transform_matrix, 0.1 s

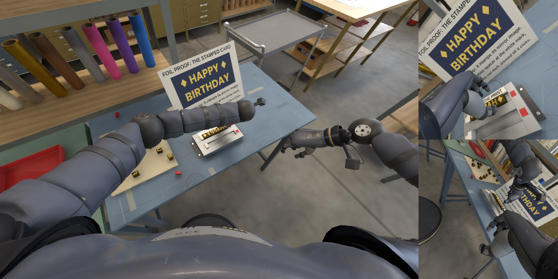R 400 -301 132, 1 5 -100, 34 94 5, 21, tips 15 22 125, 15 72 126, 7 43 74, -10 40 66, -21 39 59. L 582 -54 89, 4 3 -100, -84 -53 -5, 22, tips 15 -21 125, 15 -72 126, 6 -43 74, -10 -40 66, -22 -39 60. Base. Camera 119 1 676, 52 2 -85, 3 -100 0
right matrix: -0.939 0.344 0.010 0.400 0.344 0.937 0.050 -0.301 0.008 0.051 -0.999 0.132; gripper: 0.021; thumb: 0.015 0.022 0.125; index: 0.015 0.072 0.126; middle: 0.007 0.043 0.074; ring: -0.010 0.040 0.066; little: -0.021 0.039 0.059
left matrix: 0.535 -0.844 0.044 0.582 -0.845 -0.535 0.029 -0.054 -0.001 -0.052 -0.999 0.089; gripper: 0.022; thumb: 0.015 -0.021 0.125; index: 0.015 -0.072 0.126; middle: 0.006 -0.043 0.074; ring: -0.010 -0.040 0.066; little: -0.022 -0.039 0.060
base: 0.000 0.000 0.000

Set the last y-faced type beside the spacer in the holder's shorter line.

right matrix: -0.939 0.344 0.010 0.400 0.344 0.938 0.049 -0.300 0.007 0.050 -0.999 0.133; index: 0.015 0.072 0.125; middle: 0.007 0.044 0.074; little: -0.021 0.040 0.059
left matrix: 0.586 -0.809 0.042 0.562 -0.810 -0.585 0.032 -0.016 -0.001 -0.052 -0.999 0.094; gripper: 0.021; thumb: 0.015 -0.022 0.125; middle: 0.006 -0.044 0.074; ring: -0.010 -0.041 0.065; little: -0.021 -0.039 0.060
